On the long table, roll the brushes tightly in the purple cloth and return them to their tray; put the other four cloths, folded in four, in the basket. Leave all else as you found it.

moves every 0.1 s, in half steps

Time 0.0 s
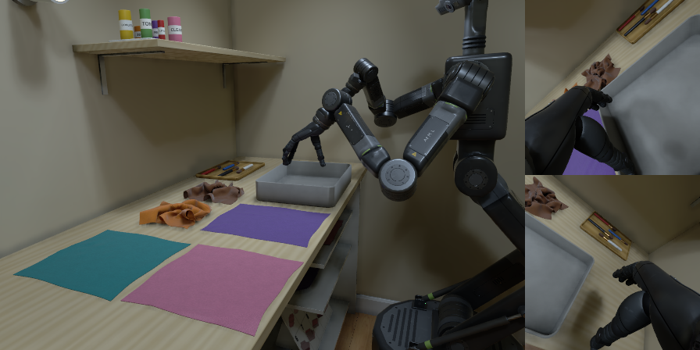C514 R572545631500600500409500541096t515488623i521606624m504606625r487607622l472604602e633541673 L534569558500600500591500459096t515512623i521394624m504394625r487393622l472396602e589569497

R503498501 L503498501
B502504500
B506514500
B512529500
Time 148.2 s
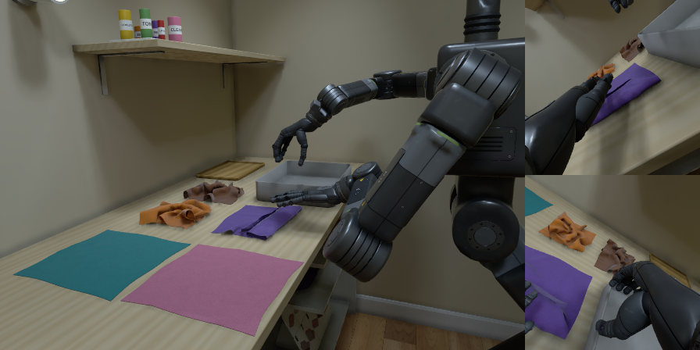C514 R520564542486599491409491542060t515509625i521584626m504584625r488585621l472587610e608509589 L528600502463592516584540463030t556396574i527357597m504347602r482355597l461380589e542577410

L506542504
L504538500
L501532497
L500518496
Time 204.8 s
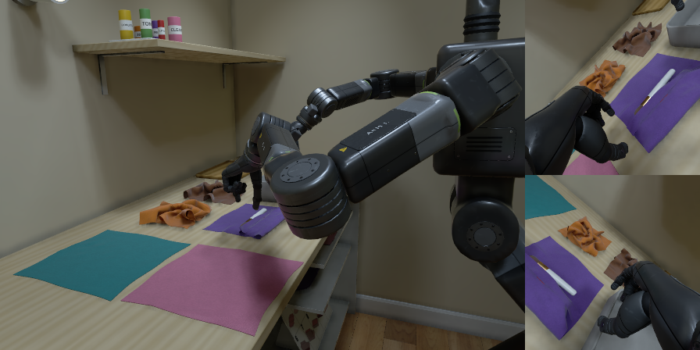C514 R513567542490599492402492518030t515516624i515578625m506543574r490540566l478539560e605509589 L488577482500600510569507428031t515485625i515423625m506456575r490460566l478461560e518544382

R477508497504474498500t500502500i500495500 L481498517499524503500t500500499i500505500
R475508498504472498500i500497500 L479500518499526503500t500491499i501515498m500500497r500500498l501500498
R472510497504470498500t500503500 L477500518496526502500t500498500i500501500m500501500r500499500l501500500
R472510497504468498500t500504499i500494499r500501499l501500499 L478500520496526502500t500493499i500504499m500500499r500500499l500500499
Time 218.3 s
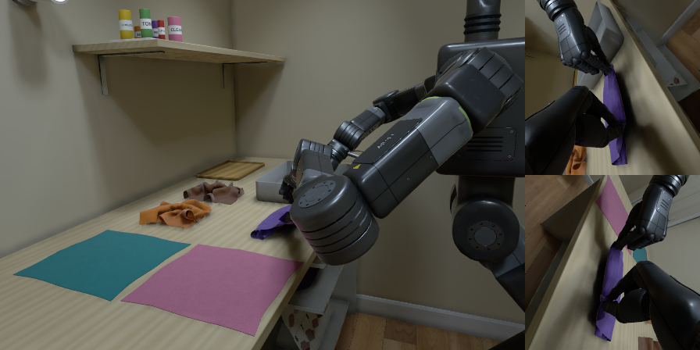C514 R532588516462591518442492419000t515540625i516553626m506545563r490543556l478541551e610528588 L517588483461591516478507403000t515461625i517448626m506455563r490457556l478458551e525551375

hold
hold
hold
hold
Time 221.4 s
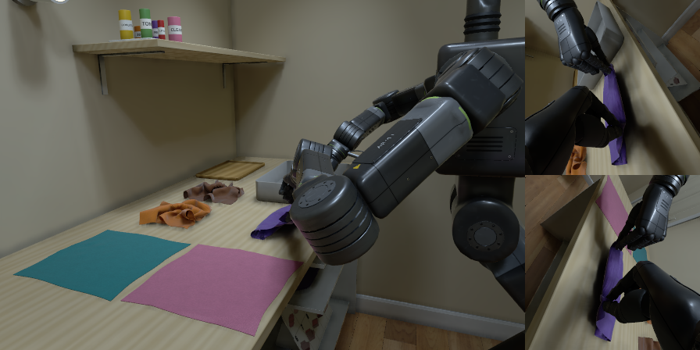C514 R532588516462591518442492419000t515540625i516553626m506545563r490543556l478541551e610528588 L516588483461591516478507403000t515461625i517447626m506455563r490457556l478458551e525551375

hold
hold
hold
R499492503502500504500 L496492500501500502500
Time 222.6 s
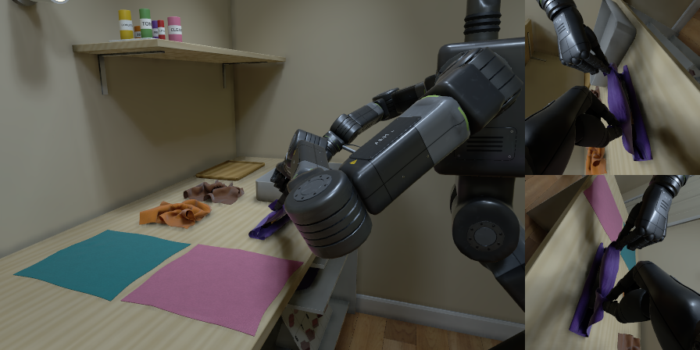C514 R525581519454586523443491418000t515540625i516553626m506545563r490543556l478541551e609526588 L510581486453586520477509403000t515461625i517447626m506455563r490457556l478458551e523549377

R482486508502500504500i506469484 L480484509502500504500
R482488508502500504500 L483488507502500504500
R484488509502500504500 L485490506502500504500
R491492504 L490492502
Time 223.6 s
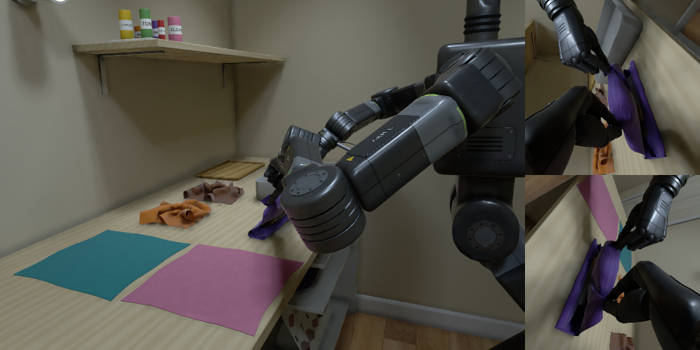C514 R521578521451584523443490418000t515540625i517553626m506545563r490543556l478541551e608525588 L505578488450584521476510403000t515461625i517447626m506455563r490457556l478458551e521548378

R482496510496500491500 L480496509494498492500
R474496511494500487500 L472496512493500490500
R472496512494500487500 L472494512494500487500
R471494513494500487500e472464495 L471494513494500487500
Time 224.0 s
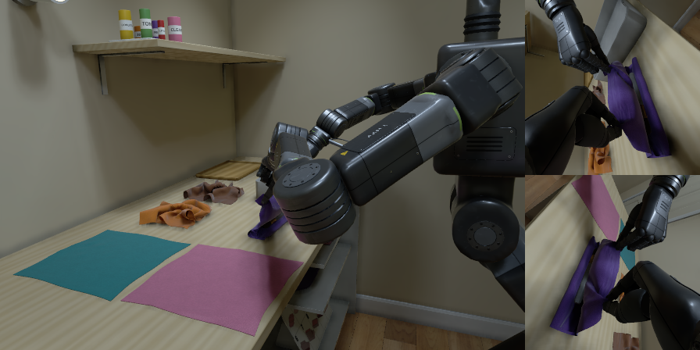C514 R517578523457588520443491419000t515540625i517553626m506545563r490543556l478541551e604520587 L501578490456588517477508403000t515461625i517447626m506455563r490457556l478458551e518546382

R471494515494500487500 L469494514494500485500
R468496516494500485500 L465496515494500485500
R464500518493500483500 L463500516493500483500
R460500517493500483500 L458502518493500483500
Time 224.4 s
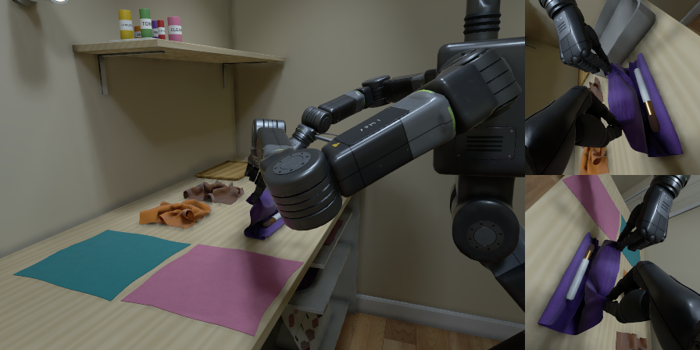C514 R510578526467593516442493419000t515540625i517553626m506545563r490543556l478541551e598514585 L494578494466593513478506403000t515461625i517447626m506455563r490457556l478458551e515543388

R457504521492500482500 L456504519493500483500
R455510522494500481500 L454508520493500483500
R453512523492500482500 L452512521492500482500
R454518520493500483500 L452518521492500482500
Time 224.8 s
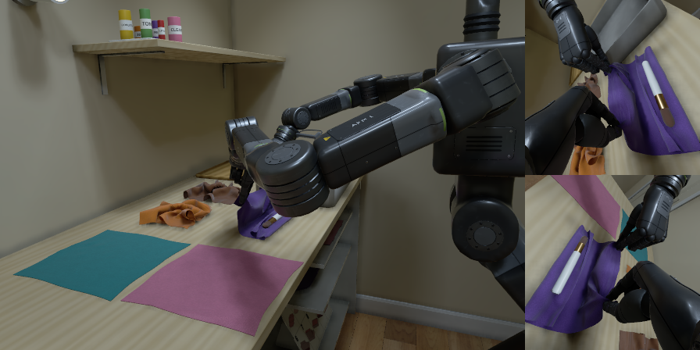C514 R502580530478597512441497419000t515540625i517553626m506545563r490543556l478541551e590514581 L486580497476597509478504402000t515461625i517447626m506455563r490457556l478458551e512541398

R455524522493500483500 L454522520493500483500
R459528520493500483500 L458528518491500484500
R462530519494500485500 L461528517492500486500
R465532515494500487500 L465530515494500487500
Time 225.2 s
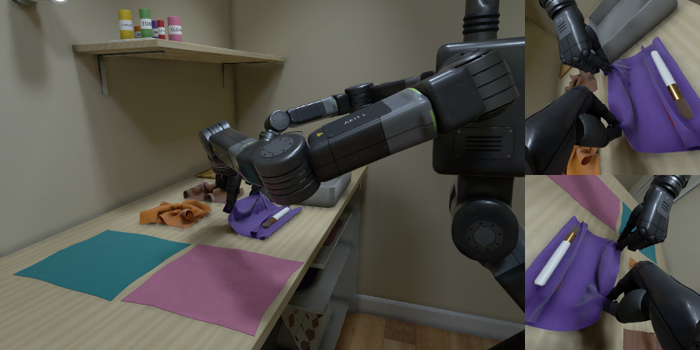C514 R492586534491599505441499419000t515540625i517553626m506545563r490543556l478541551e581520574 L476586502490599502478500402000t515461625i517447626m506455563r490457556l478458551e511540410

R471532513495500489500 L468530512496500491500
R474530511496500491500 L474530509497498493500
R479530511499500492500 L478530510497498493500
R481528511499500494500 L480530509497500493500
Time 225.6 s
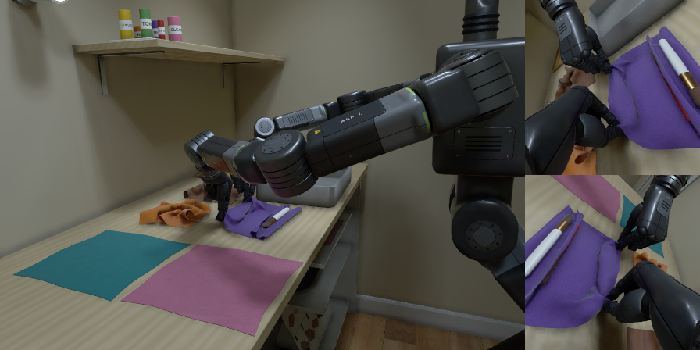C514 R487593536498600502441501419000t515540625i517553626m506545563r490543556l478541551e574526567 L471593504497600500479499402000t515461625i517447626m506455563r490457556l478458551e512540421

R483526507498500494500 L482526508496500495500
R489516505 L490514502
L497504499
L501498497
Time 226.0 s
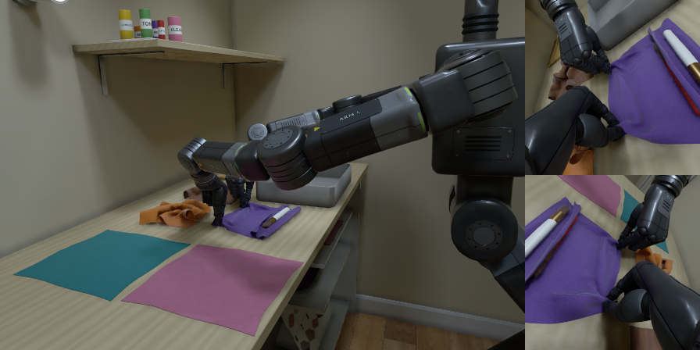C514 R484597537501600501442501419000t515540625i517553626m506545563r490543556l478541551e570529561 L468597505500600498479498402000t515461625i517447626m506455563r490457556l478458551e513539428

hold
L502498499500500500500
hold
hold
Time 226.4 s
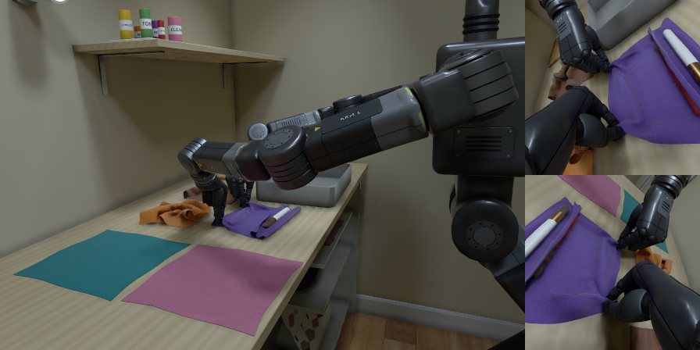C514 R484597538501600501441501419000t515540625i517553626m506545563r490543556l478541551e570529561 L468597505500600498479498402000t515461625i517447626m506455563r490457556l478458551e513539428

L501496497
R504496500t503526488i505473487m500500501r500500501l500500501 Lt503473488i505527487m500500501r500500501l500500501
R506496504t501508496i501492496m500499505r500499504 L501496493t501491495i501508496m500501505r500502503
R505496507t500487500i499513500m500498510r500498508l501498505 L500496491t501512499i499486500m500499507r500502506l501502504
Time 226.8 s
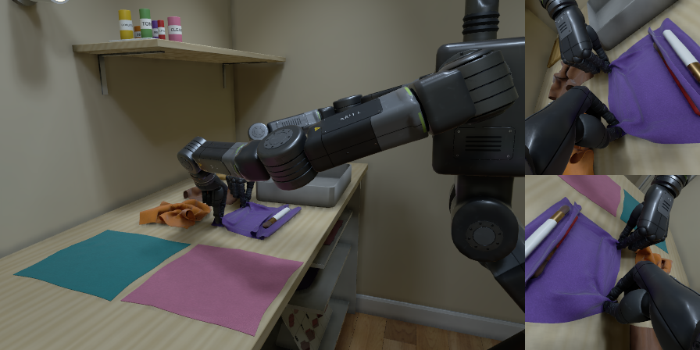C514 R484596538500600501441501419000t515540624i516554626m506544566r490542558l478541552e571529562 L468596505499600498479498402000t514461624i516446626m506456566r490459558l478458552e513539428

R505496507t500480500i499520500m500500508r500499505l501498507 L498496490t500520499i498478500m500501509r500502508l501503507
R505496507t500477500i499522499m500500506 L498496490t501523500i499477499m500501507
R506494504t500488500i499512500r500500502l500500504e499492503 L499494494t500512500i500488499m500501504r500500504
R506494504t500496500 L501494493i500498499l500500502
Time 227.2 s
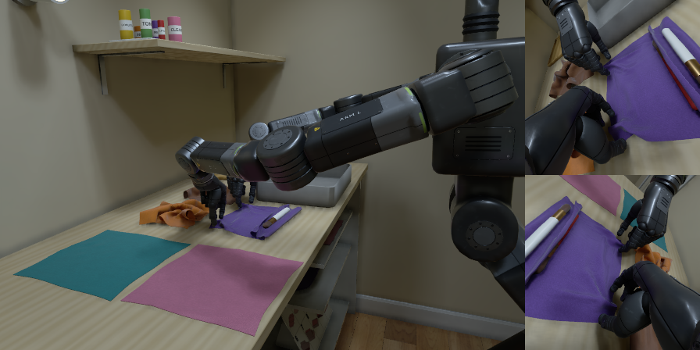C514 R485596540501600501441501419026t515518624i515575625m506544574r490541563l479539559e571528563 L467596503499600498479498402026t515481624i515424625m506457574r490460565l479461558e513539426

R504494505r500500502l500500501 L501494493i500501500
R506496504t500501500r500500502 L499496492
R504496505 L499496492
R504496505r500499501 L499496492
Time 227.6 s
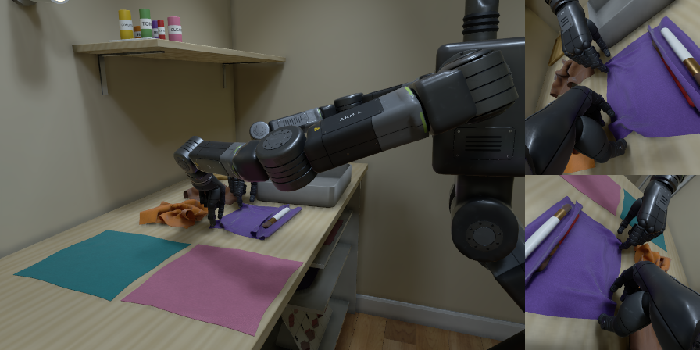C514 R486596541501600501441501419025t515519624i515575626m506544574r490541566l478539559e572527564 L467596502499600498479498402026t515481624i515425625m506457574r490460566l478461559e512539425

R505496507 L499496492
hold
L502496495
hold
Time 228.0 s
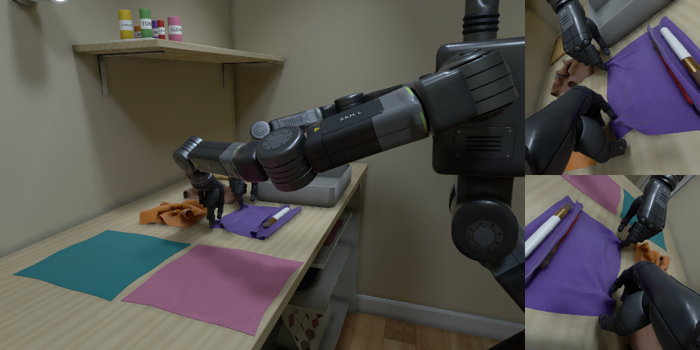C514 R486596542501600501441501419025t515519624i515575626m506544574r490540566l479539559e572527564 L466595501499600498479498402026t515481624i515425625m506457574r490460566l478461559e512539425

hold
L502498499
hold
R504494500 L504494498
R508474499 L506474493
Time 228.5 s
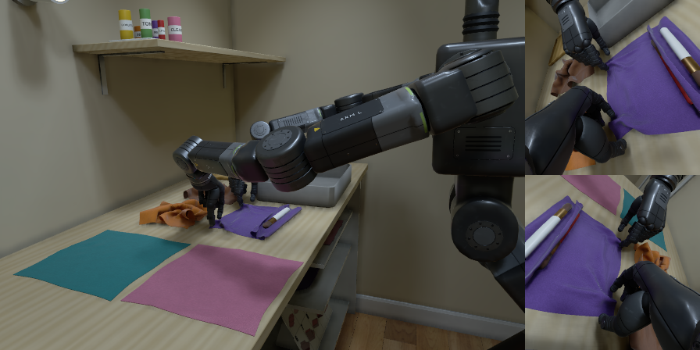C514 R486595542501600501441501419025t515519624i515575626m506544574r490540566l479539559e572527564 L466595501499600498479498402026t515481624i515425625m506457574r490460566l478461559e512539424

R514452496500502500500 L510454487e486484469
R522440495500510500500 L514442483500492500500
R528446494500518500500 L520448476500484500500
R529454496500524500500 L522458475502476499500
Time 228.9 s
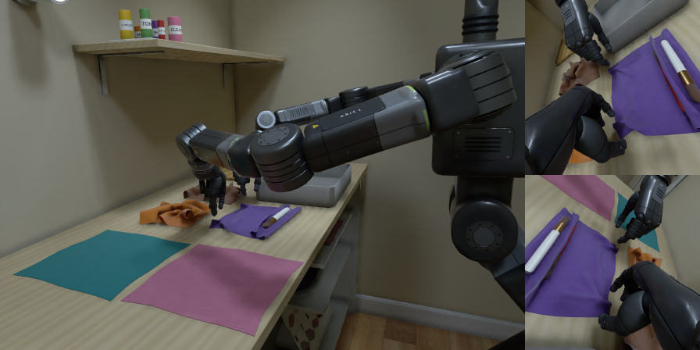C514 R490586541501600501436501423025t515519624i515575626m506544574r490540566l479539559e578521572 L469586498499600498484498401026t515481624i515425625m506457574r490460566l478461559e510537415

R529464496500528500500e537462534 L523470473502470499500
R530476498498530501500e533462531 L522480475502468499500
R530480498498532501500 L522486475502468499500
R530484498498532501500 L523488477502468499500
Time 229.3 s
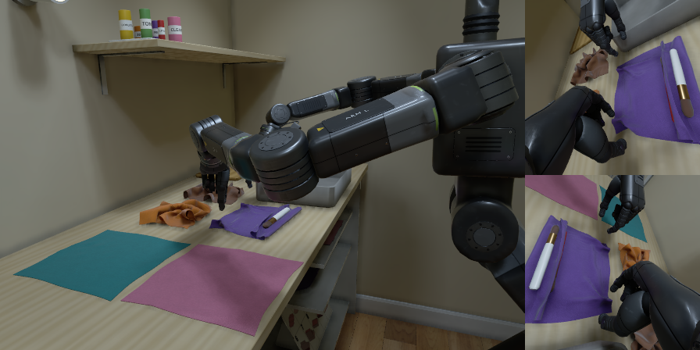C514 R495580541500600501422501438025t515519624i515575626m506544574r490540566l479539559e585514578 L473581493500600499505499400026t515481624i515425625m506457574r490460566l478461559e510537402

R527482497498532501500 L521486478502468499500
R525484498498530501500 L520490480500470500500
R523484497498526501500 L518492481500474500500
R521486498500524500500 L514490483500476500500
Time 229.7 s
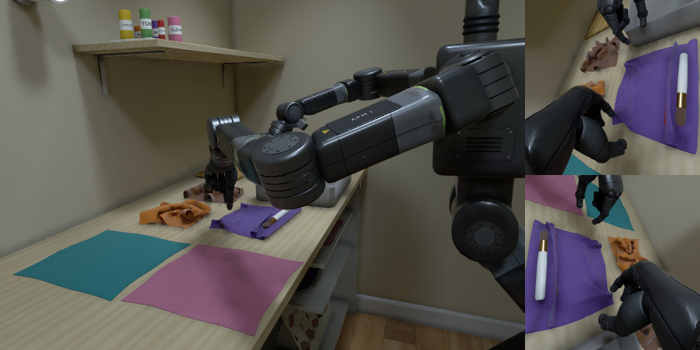C514 R500577541500600500411500455025t515519624i515575626m506544574r490540566l479539559e590507582 L477579489500600499526500403026t515481624i515425625m506457574r490460566l478461559e511537394

R519488498500522500500 L513490484502480499500
L509494492502488499500
L505498496
hold
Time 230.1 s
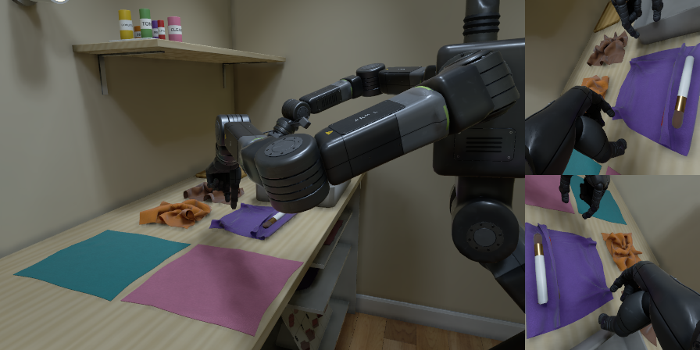C514 R502576540499600500407499464025t515519624i515575626m506544574r490540566l479539559e592505583 L478578487500600500535500406026t515481624i515425625m506457574r490460566l478461559e512538391

hold
hold
R506500489500508500500t500505500i500493500
R509500481500514500500
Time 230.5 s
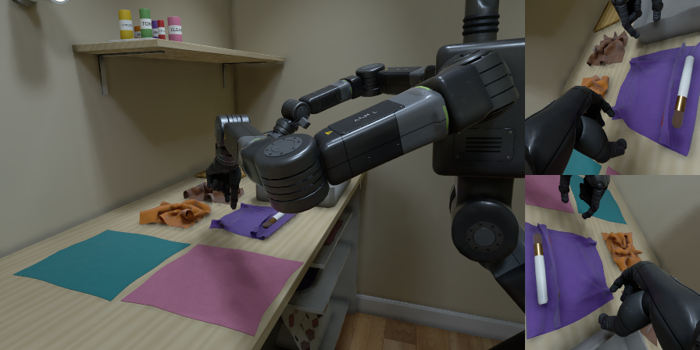C514 R503576540500600500406500466023t515520624i515574626m506544574r490540566l479539559e592505583 L478579487500600500535500406026t515481624i515425625m506457574r490460566l478461559e512538391

R509502474500518500500t500505500i500493500e488488492
R507500475500520500500t500504500i500496500
R508502473500520500500t500501500i500497499
R510502472500522500500t500505499i500493498m500500499r500500499l500500499
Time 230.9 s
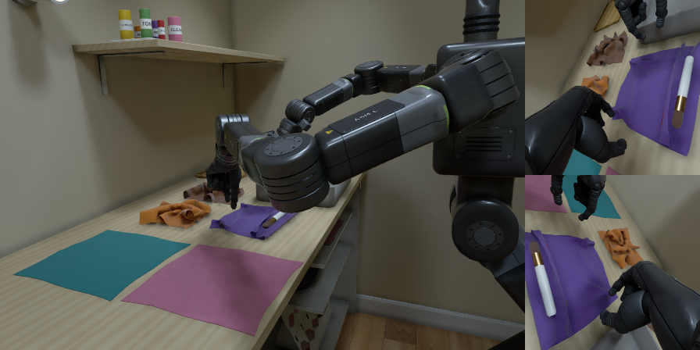C514 R504577535500600500402500479015t515525625i515567626m506544574r490540566l479539559e590503582 L478579487500600500535500406026t515481624i515425625m506457574r490460566l478461559e512537391

R511502469500524500500t500502500i500499500m500500501r499500500l501500500
R510502467500526500500t500503500i500498500m500500501
R509504466500526500500t500506499i501495499m500500498r500501498l500500498
R509502466500526500500t499500500i500501500m500500501r500500501l500500501
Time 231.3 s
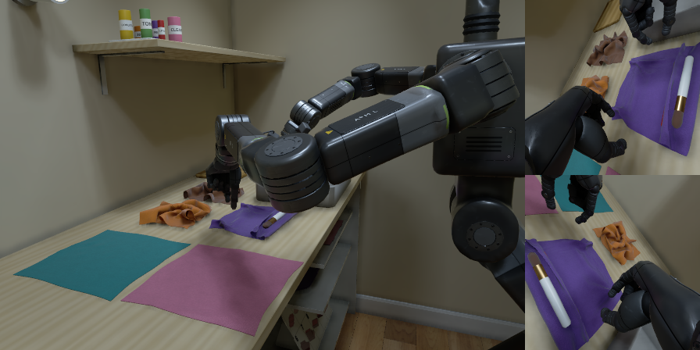C514 R506578529500600500400500496008t515530624i516562625m506544574r490540565l479539559e587505580 L478579487500600500535500406026t515481624i515425625m506457574r490460566l478461559e512537391

R511502465500528500500t500498500m500500501r500500501l500500501e472506481
R513504464500530500500e469506479
R512504462500530500500
R510506463500528500500
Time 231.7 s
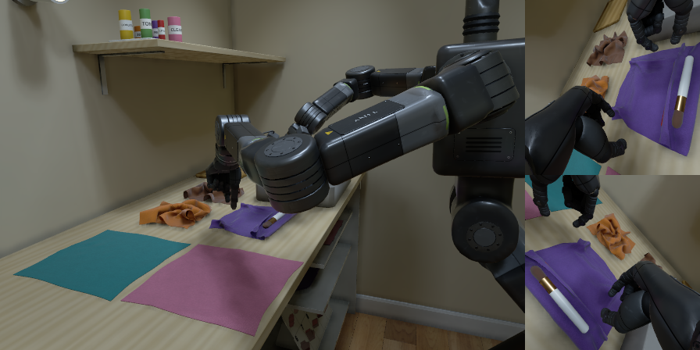C514 R508579522500600500401500516011t515528624i516565625m506544575r490540566l479539560e581507576 L478579487500600500535500406026t515481624i515425625m506457574r490460566l478461559e512538391

R510508463500526500500
R513514464500526500500
R513522464499524498500
R513528464499522498500
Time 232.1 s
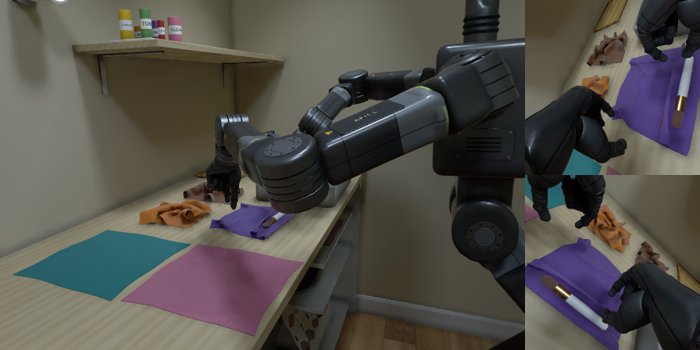C514 R509582514500600500406500534012t515528624i515565625m506544575r490540566l479539560e575511570 L478579487500600500535500406026t515481624i515425625m506457574r490460566l478461559e512538391

R512536467499518498500
R510542474499514498500e476528469
R508550483499510498500e483528477
R505548491
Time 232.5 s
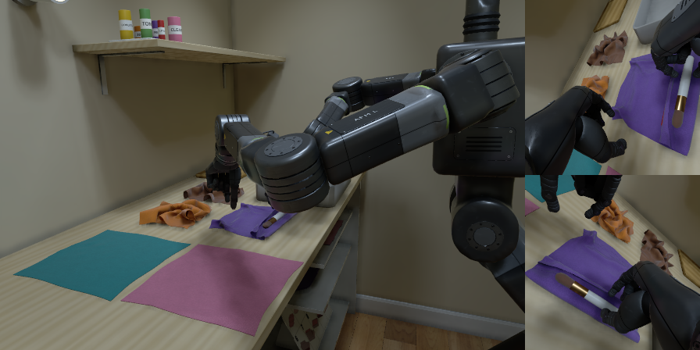C514 R511589509501600499410502543012t515528624i515565625m506544575r490540566l479539560e570517564 L478578487500600500535500406026t515481624i515425625m506457574r490460566l478461559e512537391

R504530498
hold
hold
R503498501
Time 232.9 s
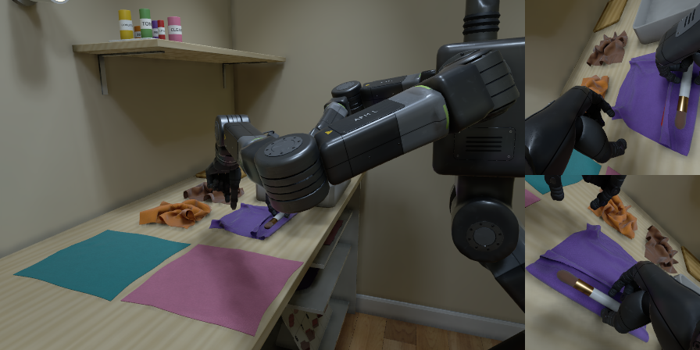C514 R511595508501600499410502544012t515528624i515565625m506544575r490540566l479539560e570519564 L478579487500600500535500406026t515481624i515425625m506457574r490460566l478461559e512537391

hold
hold
hold
R501498502
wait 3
Rt500505500i500496500
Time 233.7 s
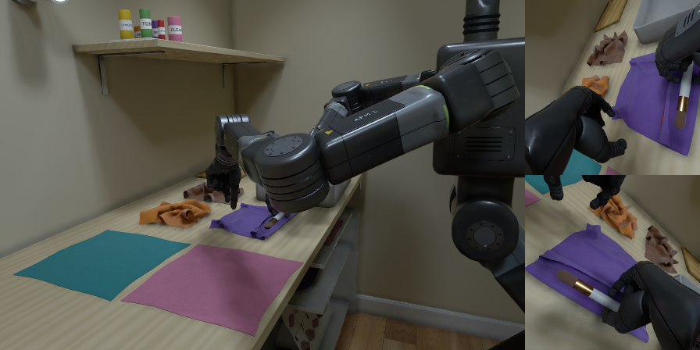C514 R511595508501600499410502544012t515528624i515565625m506544575r490540566l479539560e570519564 L478579487500600500535500406026t515481624i515425625m506457574r490460566l478461559e512537391

hold
Ri500496500
Rt499504500i500495500
Rt500503500
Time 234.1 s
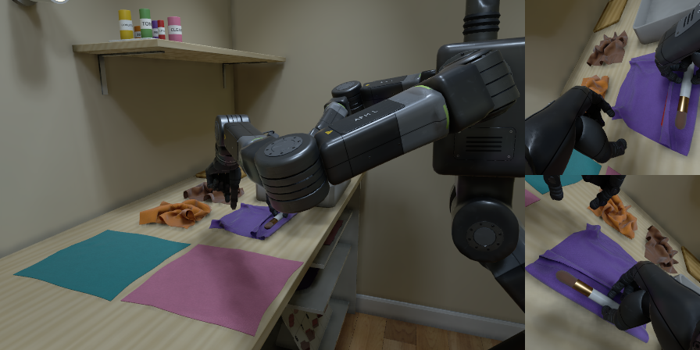C514 R511595508501600499410502544005t515532624i515561626m506544575r490540566l479539560e570519564 L478579487500600500535500406026t515481624i515425625m506457574r490460566l478461559e512537391

Rt500499500i500498500
Rt501506499i501493498m500500499r500500499l500500499
Rt501510497i502489496m500500497r500500497l501500497
Ri502490497
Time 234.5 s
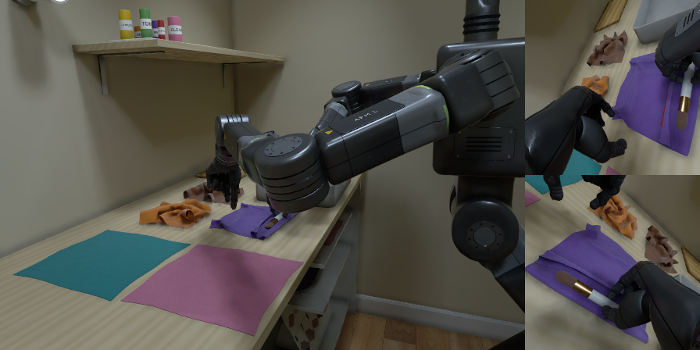C514 R511595508501600499410502544003t515533624i516558625m506544573r490540565l479539559e570519564 L478579487500600500535500406026t515481624i515425625m506457574r490460566l478461559e512537391

Rm500500497r500500497l501501497
Rm500500497r500500497
Rm500500497l500500498
Rm500500497r500500497l500500498
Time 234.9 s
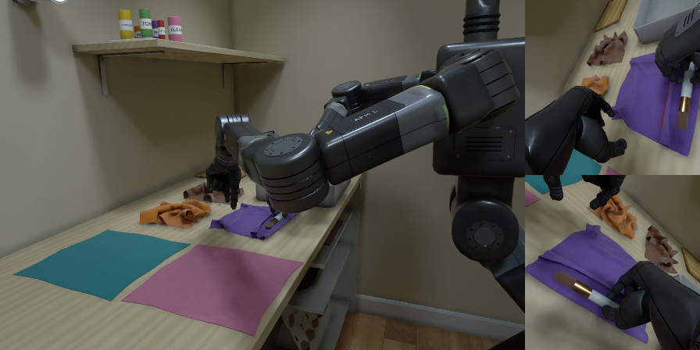C514 R511595508501600499410502544003t515534624i516558626m506544570r490540561l479540555e570519564 L478579487500600500535500406026t515481624i515425625m506457574r490460566l478461559e512537391

hold
Rm500500497r500501497l500501498
hold
R503492501m500500497r500501498l500501498
R501484502
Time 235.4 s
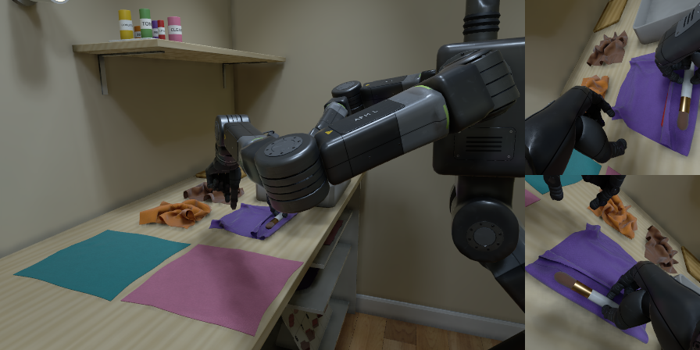C514 R511595508501600499410502544002t515534624i516558625m506544566r490541558l478541552e570519564 L478579487500600500535500406026t515481624i515425625m506457574r490460566l478461559e512537391

R501476502t501507498i501493498m500501497r500501499
R500474500m500501499r500502499
R500476500t500502499i500498499r500501500
R501480502t499496502i499503502m500499511r500498509l501498508
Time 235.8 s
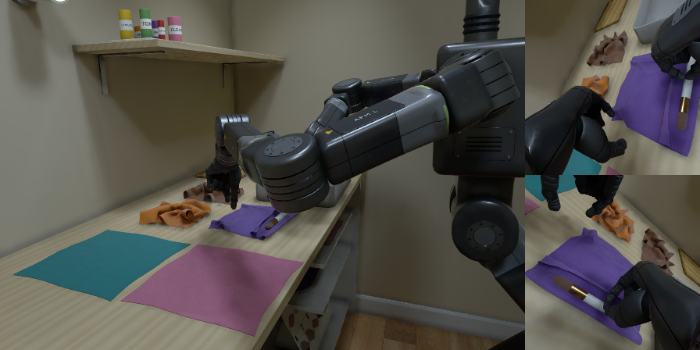C514 R511590509501600499410502544000t516540622i517552624m506545563r490542557l478541552e570517564 L478579487500600500535500406026t515481624i515425625m506457574r490460566l478461559e512537391

R503488501t499499502i499501502
Ri500499501
Rt500504501i501496500
Rt500505500i500497500
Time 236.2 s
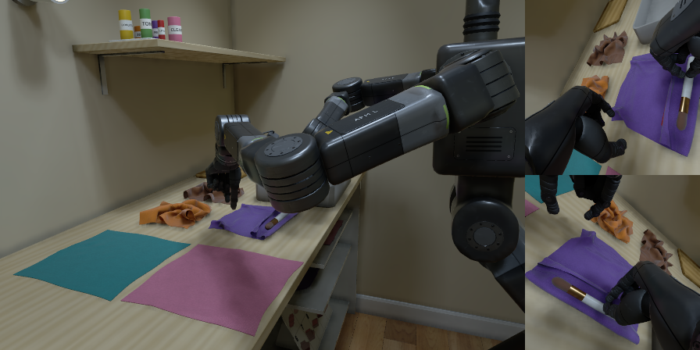C514 R511589509501600499410502544000t515538624i517553626m506544574r490540566l479539559e570516565 L478579487500600500535500406026t515481624i515425625m506457574r490460566l478461559e512537391

Rt500503499i500497499
Rt501508497i501491497m500500498r500501498l500500498
Rt501505498i501496498m500500497r500500497
Rt500505499i500500501r500501498l500500498
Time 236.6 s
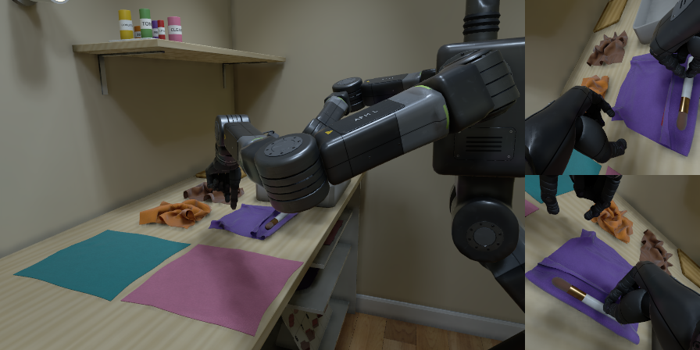C514 R511589509501600499410502544000t515539625i517549625m506544572r490540564l479539558e570516565 L478579487500600500535500406026t515481624i515425625m506457574r490460566l478461559e512537391

Rm500500499
Rt501507498i501497499m500500501r500500501l500500501
Rt501506498m500499500r500500501l501500500
Rt501500499i500499500m500500501
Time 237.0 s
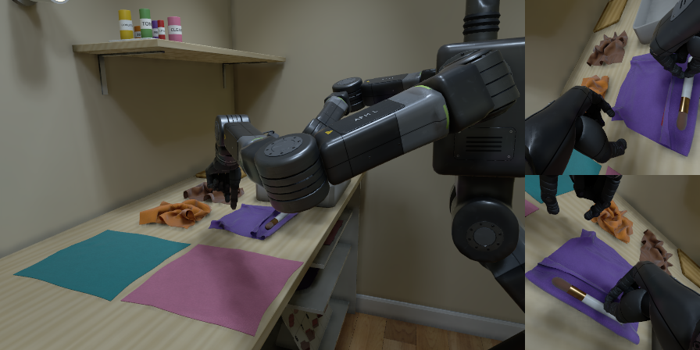C514 R511589509501600499410502544000t515541624i517552626m506544572r490541564l479539558e570516565 L478579487500600500535500406026t515481624i515425625m506457574r490460566l478461559e512537391

Rt500492500i498508500m500500501r500500501l500500501
Rt500487500i498514500m500500502r500500502l500500502
hold
Rt500494500i499507499
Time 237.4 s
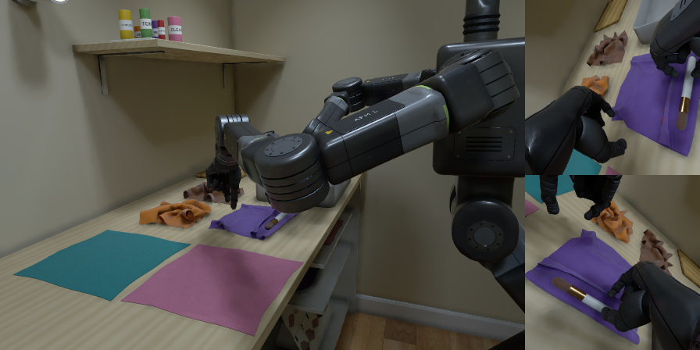C514 R511589509501600499410502544010t515529624i515565626m507544574r490541566l479539560e570516565 L478579487500600500535500406026t515481624i515425625m506457574r490460566l478461559e512537391

hold
hold
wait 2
R506504498
R507510495
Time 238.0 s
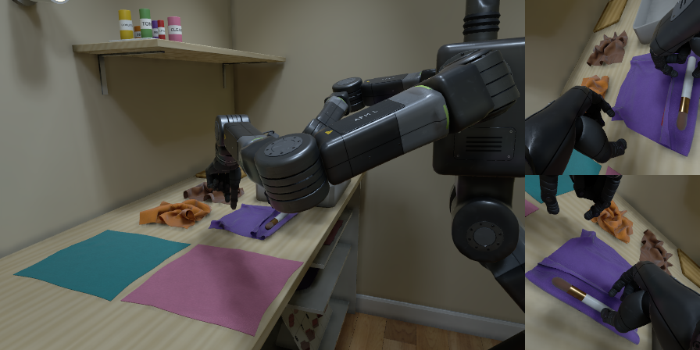C514 R511589509501600499410502544011t515528624i515565625m507544574r490541566l479539560e570516565 L478579487500600500535500406026t515481624i515425625m506457574r490460566l478461559e512537391

R508516494
R507518497
R506520498
R504520498
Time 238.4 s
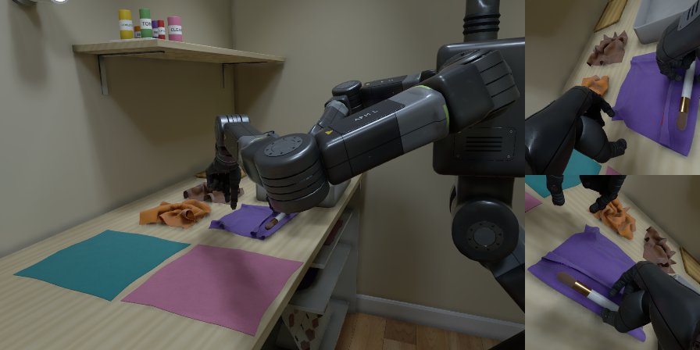C514 R512593508501600499410502544011t515528624i515565625m507544574r490541566l479539560e570519564 L478579487500600500535500406026t515481624i515425625m506457574r490460566l478461559e512537391

R502518499
R502514499
R502508499
Ri500500501
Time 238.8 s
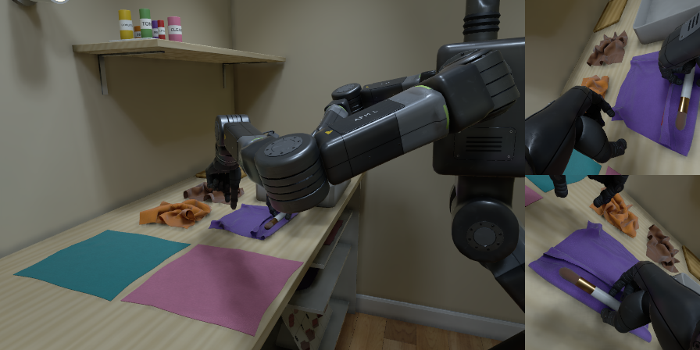C514 R512596507501600499410502544011t515528624i515565625m507544574r490541566l479539560e570521563 L478579487500600500535500406026t515481624i515425625m506457574r490460566l478461559e512537391

R503500501
hold
Ri500501500
hold
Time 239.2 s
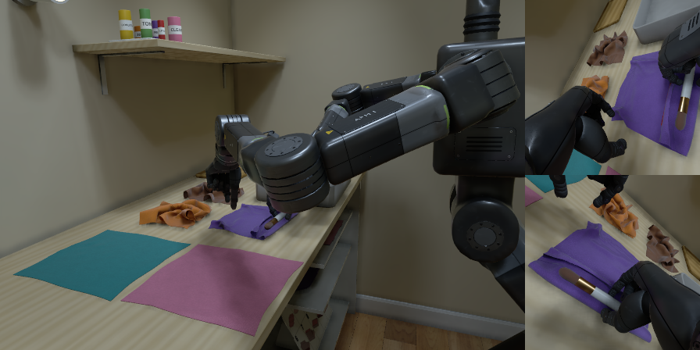C514 R512596507501600499410501544011t515528624i515564626m507544574r490541566l479539560e570521563 L478579487500600500535500406026t515481624i515425625m506457574r490460566l478461559e512537391

Ri500495500
Ri500496500
Ri500495500
Ri501495500
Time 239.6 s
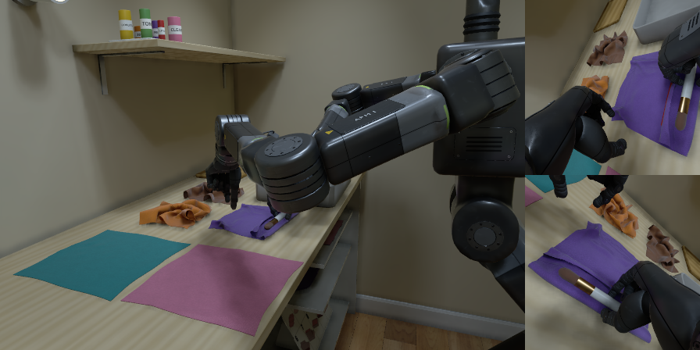C514 R512596508501600499410501544009t515528624i515561626m507544574r490541566l479539560e570521563 L478579487500600500535500406026t515481624i515425625m506457574r490460566l478461559e512537391

Ri501495500
Ri501494500
Ri500493500
Ri501493499
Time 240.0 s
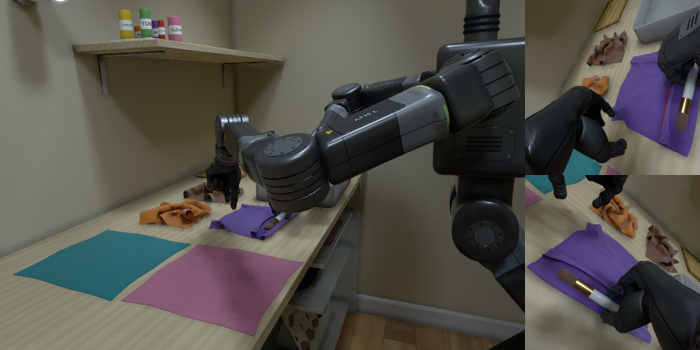C514 R512596508501600499410501544008t515527624i516557627m507544574r490541566l479539560e570521563 L478579487500600500535500406026t515481624i515425625m506457574r490460566l478461559e512537391

Ri501493499
Rt500507499i501493498
Rt501512497i502490496m500500497r500500497l500500497
Rt501513497i502489496
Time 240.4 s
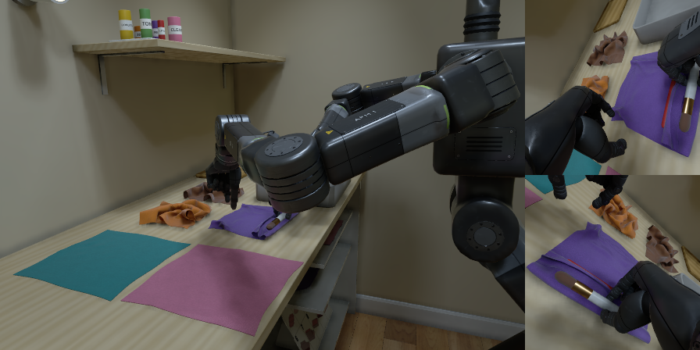C514 R512596508501600499410501544007t514527625i516553626m506544573r490541565l479539559e570521563 L478579487500600500535500406026t515481624i515425625m506457574r490460566l478461559e512537391

Rm500500497r500500497l501500497
Rm500500497r500500497l501501498
Rm500500497l501501498
Rm500500497r500500497l500500498
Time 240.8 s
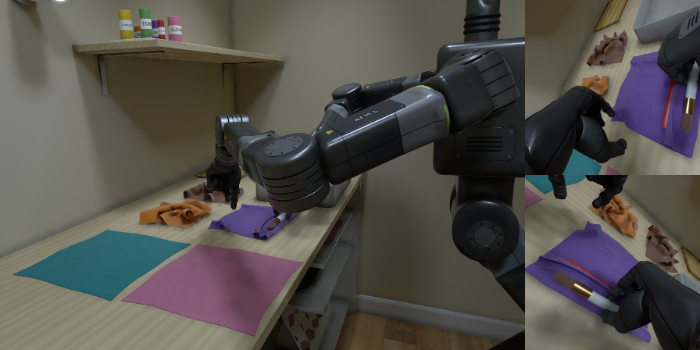C514 R512596508501600499410501544006t514527625i516553626m507544569r490541562l479540556e570521563 L478579487500600500535500406026t515481624i515425625m506457574r490460566l478461559e512537391

Rm500500497r500500497l500500498
hold
Rm500500497r500501497l500501498
Rm500500497
